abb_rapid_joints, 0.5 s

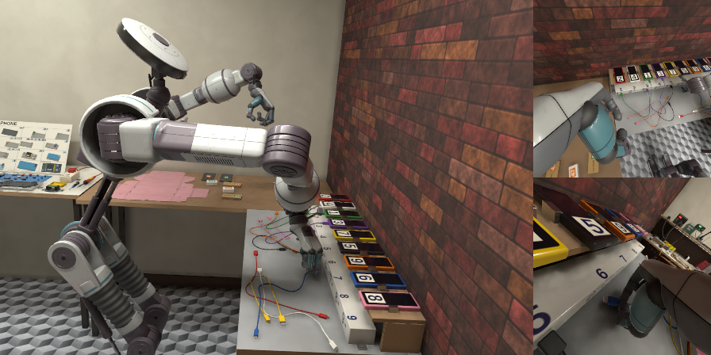R joints 120 20 -127 103 -108 95 -17, 658 -123 11, 3 -10 -99, 25 -96 10, 0, tips 24 48 133, 28 66 135, 8 54 87. L joints 150 99 -98 115 -68 94 -140, 454 484 419, -34 -48 -81, -91 -6 42, 9, tips 24 -37 133, 26 -80 135, 9 -54 93. Torso joints 460. Base. Camera 435 -1366 707, 4 96 -28, 100 -2 6
T_ROB_R: MoveAbsJ [120.1,19.6,-127.5,103.5,-108.3,94.9,-17.0], vmax, fine, tool0;
T_ROB_R: g_MoveTo 0.0;
T_ROB_R: Set_thumb [23.7,47.8,133.2];
T_ROB_R: Set_index [27.9,66.0,135.5];
T_ROB_R: Set_middle [8.3,54.4,87.0];
T_ROB_L: MoveAbsJ [150.3,99.2,-97.6,115.2,-68.5,94.3,-140.1], vmax, fine, tool0;
T_ROB_L: g_MoveTo 9.5;
T_ROB_L: Set_thumb [24.2,-37.0,133.2];
T_ROB_L: Set_index [26.0,-79.7,134.9];
T_ROB_L: Set_middle [8.7,-54.1,92.6];
Set_torso [460.0];
Set_base [0.0,0.0,0.0];

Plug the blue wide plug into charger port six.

T_ROB_R: MoveAbsJ [118.1,19.5,-122.6,96.2,-94.5,98.5,-12.0], vmax, fine, tool0;
T_ROB_R: Set_thumb [25.2,56.3,129.2];
T_ROB_R: Set_index [29.3,58.3,131.5];
T_ROB_R: Set_middle [8.4,54.9,82.4];
T_ROB_L: MoveAbsJ [150.2,99.3,-97.7,115.2,-68.5,94.3,-140.1], vmax, fine, tool0;
T_ROB_L: g_MoveTo 9.0;
T_ROB_L: Set_thumb [24.4,-37.5,133.1];
T_ROB_L: Set_index [25.3,-80.3,134.7];
T_ROB_L: Set_middle [8.7,-54.1,92.8];
Set_base [0.2,0.0,0.0];
